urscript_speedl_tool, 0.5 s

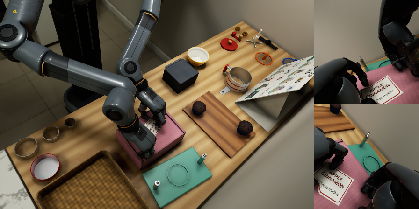R 36 724 326, -13 98 13, 85 18 -49, 26, tips 17 26 124, 25 68 125, 6 68 124, -14 68 121. L 84 735 414, 16 93 -32, -82 30 48, 13, tips 17 -26 107, 26 -68 109, 6 -44 75, -13 -41 67. Base. Camera 819, 11 82 56, 99 -13 0

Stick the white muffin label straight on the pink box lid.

speedl(in_tool([0.000, 0.000, 0.000, 0.00, 0.00, 0.00]), a=5) # right
rq_move(156) # right
set_thumb([0.000, 0.000, 0.000]) # right
set_index([0.000, 0.000, 0.000]) # right
set_middle([0.000, 0.000, 0.000]) # right
set_ring([0.000, 0.000, 0.000]) # right
speedl(in_tool([0.001, 0.003, 0.007, 0.00, 0.00, 0.01]), a=5) # left
rq_move(228) # left
set_thumb([0.000, -0.003, -0.001]) # left
set_index([0.000, 0.005, -0.001]) # left
set_middle([0.000, 0.000, 0.000]) # left
set_ring([0.000, 0.000, 0.000]) # left
set_base([0.000, 0.000, 0.000])
